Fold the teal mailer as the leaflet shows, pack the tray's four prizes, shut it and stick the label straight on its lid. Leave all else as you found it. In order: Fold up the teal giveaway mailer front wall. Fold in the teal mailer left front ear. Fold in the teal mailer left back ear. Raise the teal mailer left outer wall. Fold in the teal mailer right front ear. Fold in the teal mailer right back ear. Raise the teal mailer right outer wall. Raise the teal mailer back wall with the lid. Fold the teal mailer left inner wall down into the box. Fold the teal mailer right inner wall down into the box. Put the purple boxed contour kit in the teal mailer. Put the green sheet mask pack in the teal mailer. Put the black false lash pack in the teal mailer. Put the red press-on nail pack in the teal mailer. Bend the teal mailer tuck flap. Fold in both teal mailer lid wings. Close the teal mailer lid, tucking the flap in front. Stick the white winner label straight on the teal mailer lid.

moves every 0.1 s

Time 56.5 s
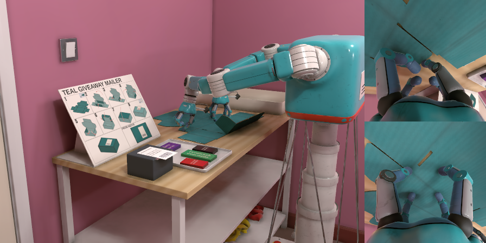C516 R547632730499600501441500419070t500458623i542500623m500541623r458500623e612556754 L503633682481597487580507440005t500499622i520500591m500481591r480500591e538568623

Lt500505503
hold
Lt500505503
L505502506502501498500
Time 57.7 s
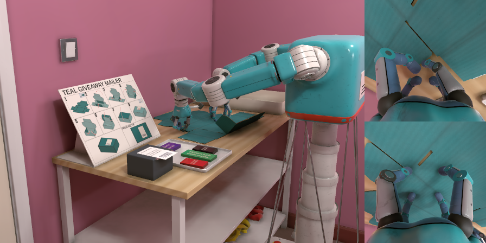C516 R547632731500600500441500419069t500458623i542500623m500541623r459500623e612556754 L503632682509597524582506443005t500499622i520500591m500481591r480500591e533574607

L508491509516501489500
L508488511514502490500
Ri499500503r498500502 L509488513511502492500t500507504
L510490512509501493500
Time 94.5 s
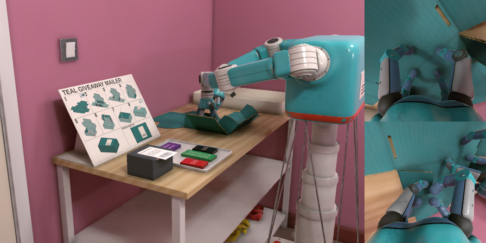C516 R538623732475592470407469482006t500500623i519500591m500519591r480500591e618549761 L531632705501600500445500416058t500537623i538500623m500465623r463500623e546566635

R514474524502500498500 Lm500493501r500500501
R514480524502500498500t500501500 Lm500493501
R512485519504500497500t500499500 Lm500493501
R508482514505500497500 Li499500502
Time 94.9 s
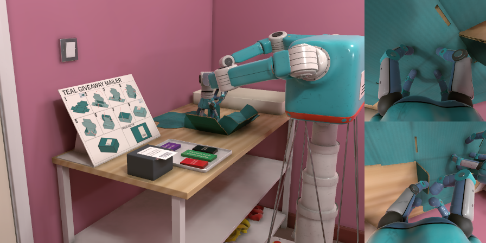C516 R544615741478594475406473480005t500500623i519500591m500519591r480500591e623542767 L531632705501600500445500416060t500537623i538500623m500463623r463500623e546566635

R504480509505500497500t500499500 Lm500493501
R502488504
Li498500501
hold
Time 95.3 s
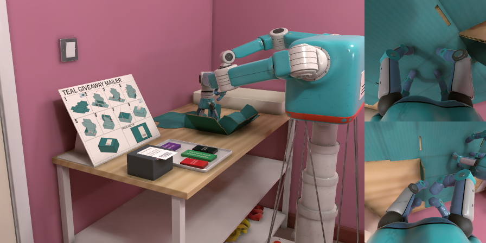C516 R546610743480596478405475480006t500500623i519500591m500519591r480500591e624537767 L531632705501600500445500416061t500537623i538500623m500462623r463500623e546566635

hold
Lm500495501
Li497500502
Lm500496502
R499501501
hold
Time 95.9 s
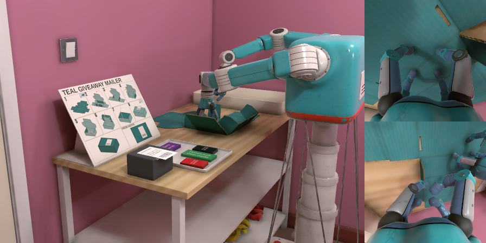C516 R545611743480596478405475480006t500500623i519500591m500519591r480500591e624537767 L531632705501600500446501416061t500537623i538500623m500462623r463500623e546566635

Li496500501
hold
Lm500498501r501500500
R505499500 L501507499t500495500i493500500m500505500r506500500
R513497499 L502498498i494500500
R523495497e516486510 L503485498
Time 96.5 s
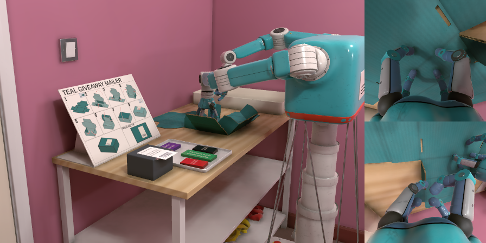C516 R548611743480596478405475480006t500500623i519500591m500519591r480500591e626536769 L531632705501600500446500416056t500533623i535500624m500464624r466500623e545566634

R533493495 L504470498t500496500i494500499m500506499r506500499e490486493
R541492493500501499500 L506458497501499501500t500496501i494500500m500506500r504500500e487478492
R545492493 L507454496501498501500t500499500i497500499m500503499r503500499
R546497493501505498500 L514463490502494501500t500491497i485500495m500514495r514500495
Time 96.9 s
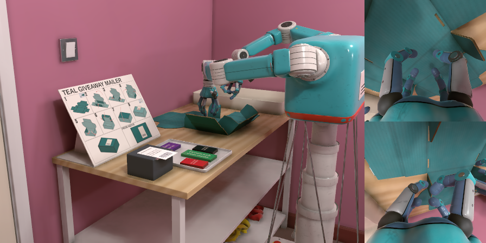C516 R564608741480596479405476481006t500500623i519500591m500519591r480500591e638528775 L533616704499600501447500415046t500529623i529500623m500470623r472500623e540558631

R545501492503510497500 L523477483504489503500t500498500i498500500m500501500r501500500
R542504491505514495500 L529490477505486504500t500492498i490500497m500510497r509500497
R538506492505516495500 L531497476506484504500t500503501i505500502m500496502r494500502
R535507493505516495500 L531501477506484504500t500503501r495500502
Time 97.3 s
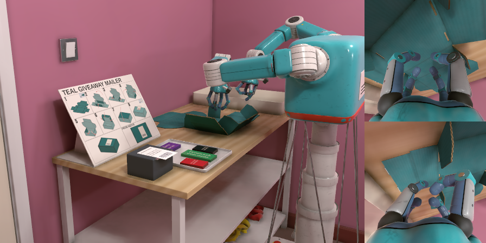C516 R583610738482598489402482498006t500500623i519500591m500519591r480500591e647523777 L544610695493599508465505406032t500523622i521500621m500478621r478500621e534559619

R534507493505516495500 L531503478505484503500
R534509493505516496500 L531502478505484503500m500497501
R534512494505516497500 L531502477506484504500
R526517496505513502500e500508502 L531503477506484504500
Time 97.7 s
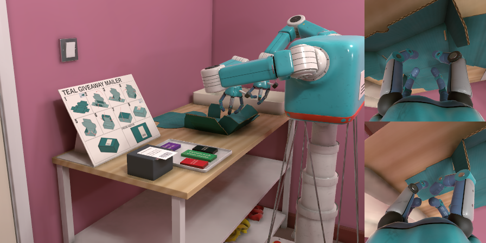C516 R598614736486599500403486521006t500500623i519500591m500519591r480500591e650522778 L557611685484598514488512401042t500528623i527500623m500473623r472500623e532564613

R515523498506508509500 L531503477506484504500
R506524500505504512500 L530503478506484504500e504510502
R501521501503502511500 L529503480506484505500e502500507
R500513501502500508500 L522506485507487508500e503495512
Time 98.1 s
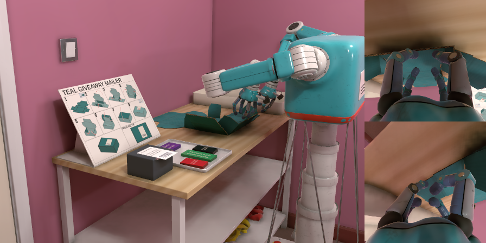C516 R601624736471595509408470527006t500500623i519500591m500519591r480500591e650532780 L570613676474595518511521403042t500528623i527500623m500473623r472500623e533567614

R500504500501500504500 L511511491508491510500e503494512
L501516497509494512500e504498510
L493518503510497514500e505504508
L490516506509500514500
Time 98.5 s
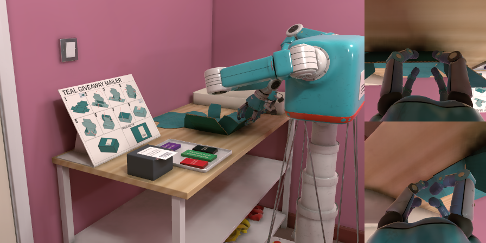C516 R601626736468594509410467527006t500500623i519500591m500519591r480500591e650534780 L571620674455585527515537408042t500528623i527500623m500473623r472500623e535566619

L491514506507501512500
L494510504505500508500
hold
hold
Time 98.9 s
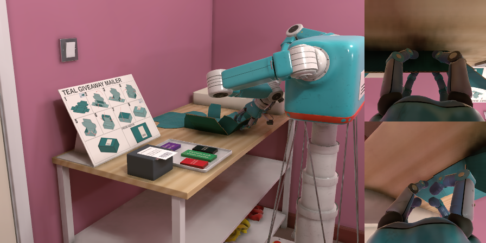C516 R601626736468594509410467527006t500500623i519500591m500519591r480500591e651534780 L567624676445577533510545411042t500528623i527500623m500473623r472500623e537569620

hold
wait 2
R502498499 L501499499
hold
hold
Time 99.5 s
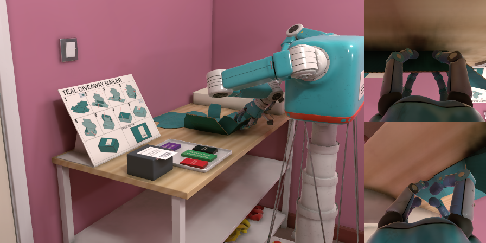C516 R601625736468594509410467527006t500500623i519500591m500519591r480500591e651533781 L568624676445577533510545411042t500528623i527500623m500473623r472500623e537569620

L500499499t500499500r501500500
Lt500495500i496500500m500504500r505500500
hold
Lt500495500i496500500m500504500r506500500
